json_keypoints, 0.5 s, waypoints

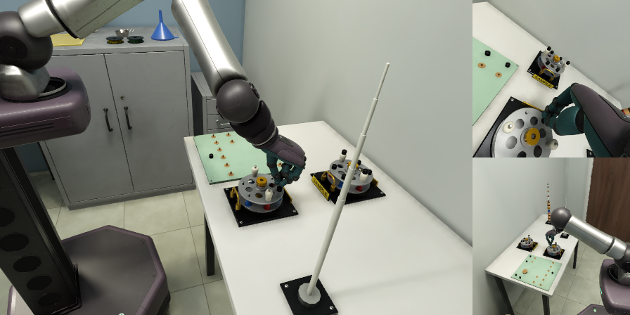R 502 -371 72, 0 0 -100, 95 -31 0, 0, tips 15 42 124, 24 50 125, 6 49 125, -10 41 60, -22 40 54. Base. Camera 151 -760 486, 42 71 -57, 87 -48 4
{"arm": {"points": [502.1, -371.2, 192.3, 492.8, -367.7, 72.3, 511.9, -373.9, 72.3], "thumb": [15.4, 41.9, 124.3], "index": [24.3, 49.6, 125.5], "middle": [6.5, 49.3, 124.8], "ring": [-10.2, 41.0, 59.8], "little": [-21.7, 40.1, 54.0]}, "base": [0.0, 0.0, 0.000]}

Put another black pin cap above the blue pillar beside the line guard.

{"arm": {"points": [590.3, -296.9, 203.9, 574.4, -288.9, 83.9, 605.3, -305.4, 83.8], "thumb": [15.5, 29.9, 124.2], "index": [24.3, 63.5, 125.5], "middle": [7.7, 64.0, 124.9], "ring": [-10.2, 41.0, 61.8], "little": [-21.7, 40.1, 57.0]}, "base": [0.1, 0.1, 0.000]}
